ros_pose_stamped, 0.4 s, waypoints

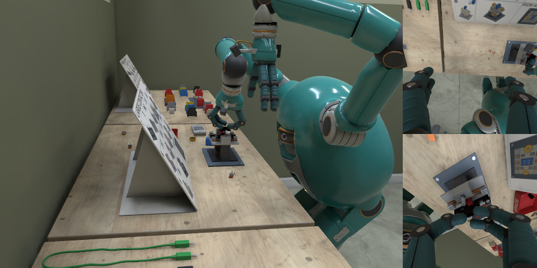R 398 64 118, -1 -38 -93, 91 -39 15, 7, tips 0 -14 130, 12 13 131, -12 7 130. L 374 316 275, 0 0 -100, 0 -100 0, 126, tips 0 75 145, 12 -74 147, -12 -74 147. Base. Camera 639 1083 443, -15 -94 -32, -99 14 3
right_pose: {position: {x: 0.3980, y: 0.0644, z: 0.1175}, orientation: {x: 0.827, y: 0.528, z: -0.107, w: 0.159}}
right_gripper: {position: 0.0067}
right_thumb: {thumb_x: 0.0000, thumb_y: -0.0136, thumb_z: 0.1295}
right_index: {index_x: 0.0115, index_y: 0.0134, index_z: 0.1307}
right_middle: {middle_x: -0.0115, middle_y: 0.0071, middle_z: 0.1299}
left_pose: {position: {x: 0.3745, y: 0.3155, z: 0.2749}, orientation: {x: -1.000, y: -0.001, z: 0.000, w: 0.001}}
left_gripper: {position: 0.1261}
left_thumb: {thumb_x: 0.0000, thumb_y: 0.0751, thumb_z: 0.1454}
left_index: {index_x: 0.0115, index_y: -0.0741, index_z: 0.1465}
left_middle: {middle_x: -0.0115, middle_y: -0.0741, middle_z: 0.1465}
base: {forward: 0.0000, left: 0.0000, turn_left: 0.000}

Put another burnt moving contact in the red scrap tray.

right_pose: {position: {x: 0.4148, y: -0.0104, z: 0.1432}, orientation: {x: 0.893, y: 0.416, z: -0.112, w: 0.131}}
right_gripper: {position: 0.0040}
right_thumb: {thumb_x: 0.0000, thumb_y: -0.0123, thumb_z: 0.1285}
right_index: {index_x: 0.0115, index_y: 0.0112, index_z: 0.1297}
right_middle: {middle_x: -0.0115, middle_y: 0.0078, middle_z: 0.1298}
left_pose: {position: {x: 0.3744, y: 0.3154, z: 0.2749}, orientation: {x: -1.000, y: -0.001, z: 0.000, w: 0.001}}
